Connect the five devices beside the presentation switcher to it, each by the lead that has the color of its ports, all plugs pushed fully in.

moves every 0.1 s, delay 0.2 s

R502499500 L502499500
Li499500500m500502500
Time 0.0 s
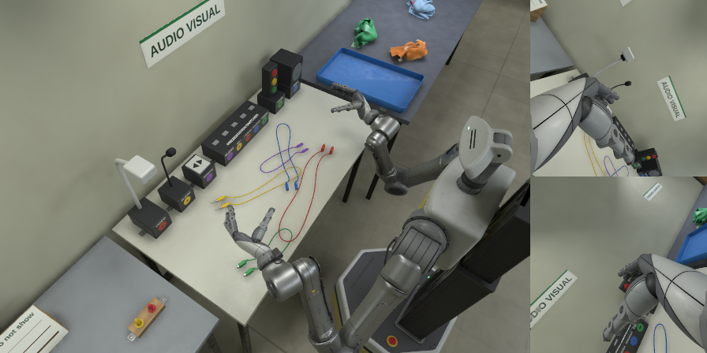C553 R568726521401494511512487598104t509490633i525612635m507613635r489613631e647814482 L488720387511495599598483488104t509510633i525388635m507387635r489387631e553790304

Li497500500m499521498r499511501
R501499500 Li494500500m498547484r499545493
Li493500500m500557458r500562468
Lm502539455r501551444
Lm502515470r502522452
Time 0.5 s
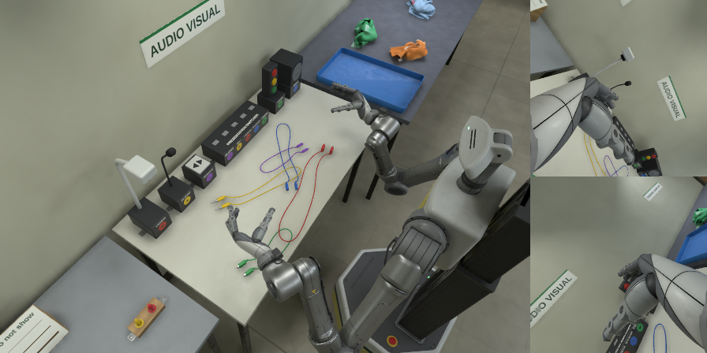C553 R568726521401494511512487598104t509490633i525612635m507613635r489613631e646814482 L488720387511495599598483488093t509510633i521388635m505414631r488407632e553790304

Lm501503488
Lm500501494r500499492
Lt500498501i499501500m500500495
L502499501t501494501i500504501
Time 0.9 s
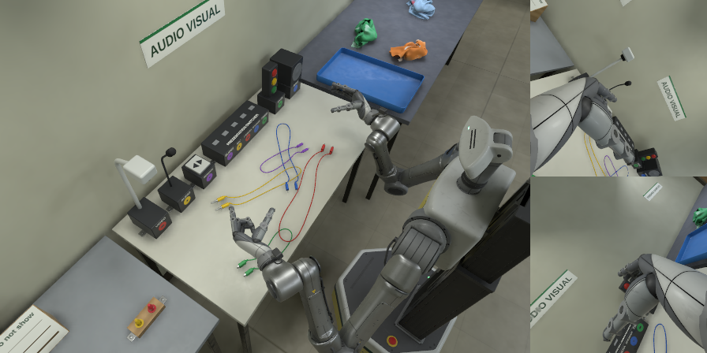C553 R568726521401494511512487598104t509490633i525612635m507613635r489613631e646814482 L488720387511495599598483488073t509510633i517389635m507453585r489457574e553790304

L502500503t502491500i500506500
L502500503t502490500i500507499
Li500507499
Lt501495499i500507499
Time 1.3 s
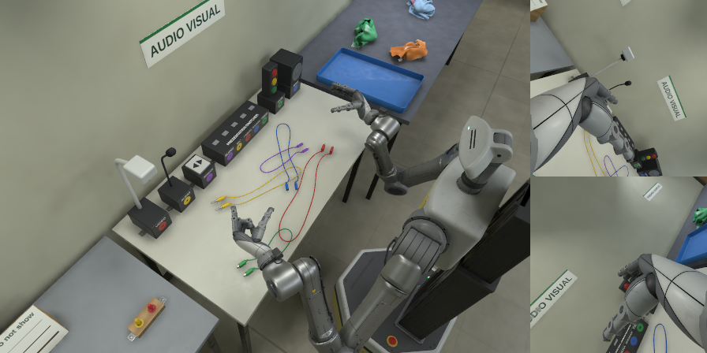C553 R568726521401494511512487598104t509490633i525612635m507613635r489613631e646814482 L488720388511495599598483488064t510504635i516395636m507453580r489456571e553790304

Lt501493499i500509496
Lt502491496i500510493
Lt502490492i500510490
Lt502491490i500509492
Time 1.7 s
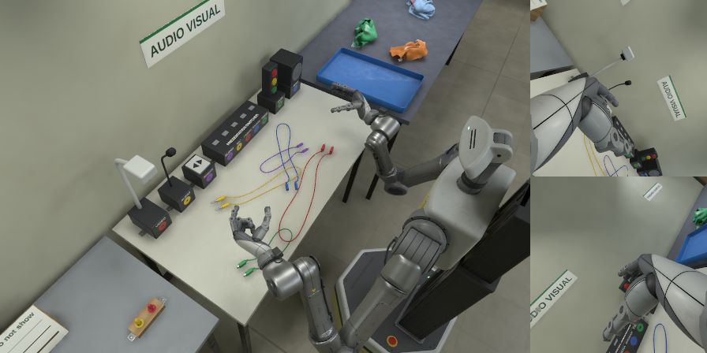C553 R568726521401494511512487598104t509490633i525612635m507613635r489613631e646814482 L488720388511495599598483488048t511494633i517407634m507453580r489456571e553790304

L503498500t502491493i500509496
Lt502491496i501509499
Lt501492499i501510500
L502498501i501505500
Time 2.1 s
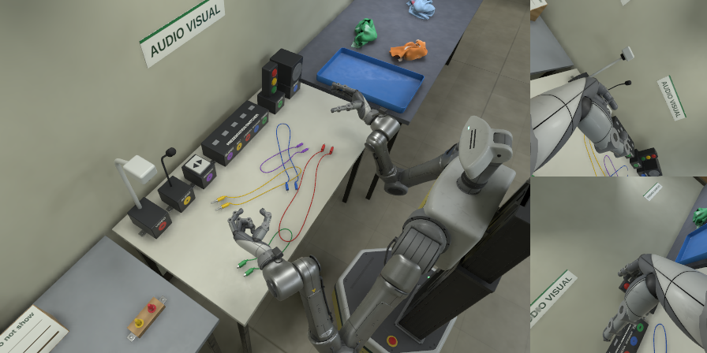C553 R568726521401494511512487598104t509490633i525612635m507613635r489613631e646814482 L488720388511495599598483488029t514482623i517420624m507453580r489456571e553790304

Lt501496500i501505500
Lt501496500
R501499500502500500500 Lt501496500
R499496498506500498500 Lt501496500
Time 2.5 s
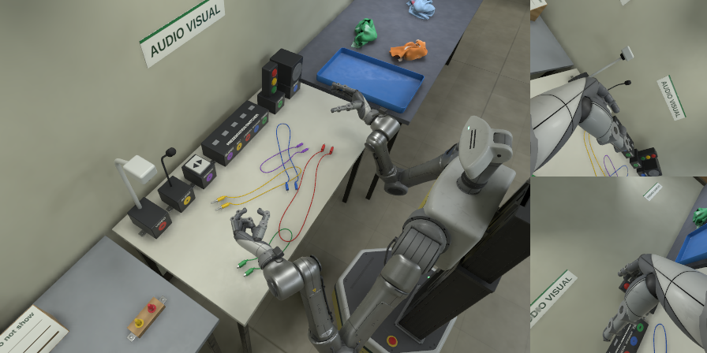C553 R568726521401494511512487598104t509490633i525612635m507613635r489613631e646814482 L488720388511495599598483488017t516474622i518429624m507453580r489456571e553790304

R496493495512499496500e503497510 Lt500498499i500502499
R492490492519499493500e505495516 Lt500492498i501509497m500500498r500500498
R489489488526499491500e508494522 Lt500498500i499500500m499500500r501500500
R487488485533499488500e511491529 Lt500495499i500503499m500500499r501500500
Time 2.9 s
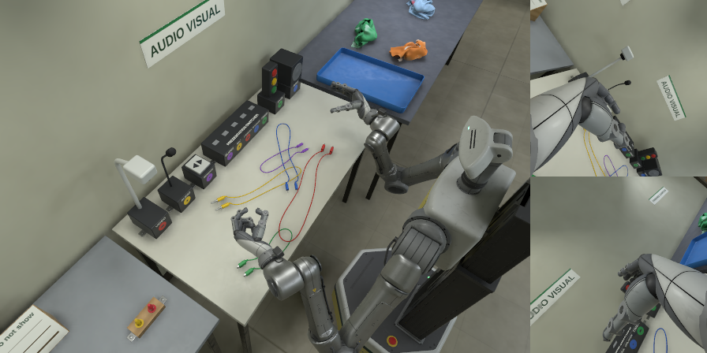C553 R566725520401496511511478597104t509490633i525612635m507613635r489613631e647814484 L488720388511495599598483488011t516469622i518432623m507453580r489456571e553790304

R485488482540500487500e513488534 Lt499502501i499496501m500500501r500500501
R483490480546500485500e516484539
R482494478552501484500e519480543
R483498478557502484500e522475546
